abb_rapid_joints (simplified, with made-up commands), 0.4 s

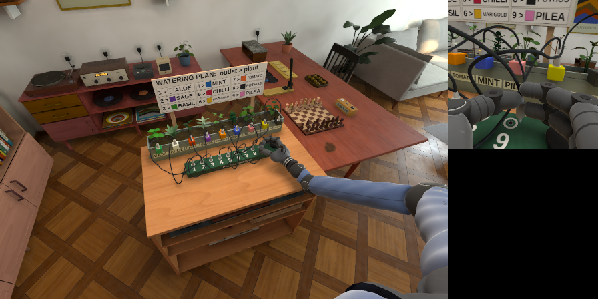R joints 39 49 -85 73 39 7 158, 942 -369 93, 92 39 -3, 39 -92 3, 0, tips 0 -14 159, 15 4 161, -15 11 161. Torso joints 904. Base. Camera 136 -20 920, 68 -9 -73, -14 -99 0
MoveAbsJ [39.3,48.7,-85.1,72.9,39.4,7.1,158.1], v10, fine, tool0;
g_MoveTo 0.0;
Set_thumb [0.0,-14.2,159.5];
Set_index [15.2,4.4,160.8];
Set_middle [-15.2,11.2,161.1];
Set_torso [903.8];
Set_base [0.0,0.0,0.0];

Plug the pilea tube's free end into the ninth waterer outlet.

MoveAbsJ [39.7,47.6,-85.6,73.2,39.6,5.4,157.5], v60, fine, tool0;
Set_thumb [0.0,-8.7,155.9];
Set_index [15.2,0.4,157.8];
Set_middle [-15.2,6.2,158.1];
Set_torso [904.6];
